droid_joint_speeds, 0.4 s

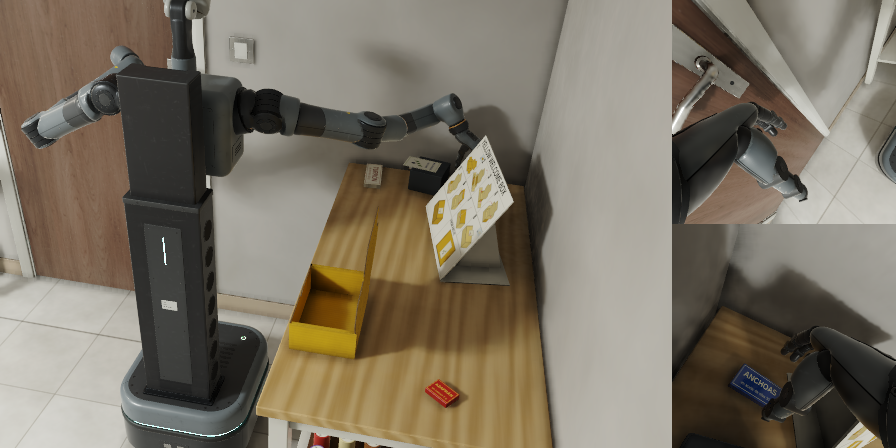R joints 27 74 -24 49 41 -81 88, 430 -815 885, -1 0 -100, -33 -94 1, 81, tips 17 -2 124, 28 95 125, 6 96 125, -17 95 121. L joints -4 59 6 140 63 -94 18, 417 298 922, -24 10 -97, -90 36 26, 88, tips 17 6 124, 28 -99 125, 6 -99 125, -17 -99 121. Torso joints 602. Base. Camera -1593 -670 1870, 84 12 -53, 18 -98 6

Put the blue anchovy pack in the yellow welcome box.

[0.04, -0.07, -0.05, -0.11, -0.03, 0.08, 0.00, 0.16, 0.000, 0.000, 0.000, 0.000, 0.000, 0.000, 0.000, 0.000, 0.000, 0.000, 0.000, 0.000, 0.01, 0.00, -0.01, 0.00, 0.00, 0.00, 0.00, 0.08, 0.000, 0.000, 0.000, 0.000, 0.000, 0.000, 0.000, 0.000, 0.000, 0.000, 0.000, 0.000, 0.000, 0.000, 0.000, 0.000]
